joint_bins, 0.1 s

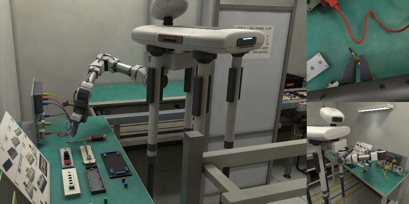R joints -5 101 -103 125 75 -74 96, 449 398 54, 22 18 -96, 62 -79 0, 10. Torso joints 627. Base. Camera -837 1259 677, 63 -72 -28, -75 -66 3

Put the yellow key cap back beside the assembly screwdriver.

135 128 126 129 126 132 123 17 128 128 128 128
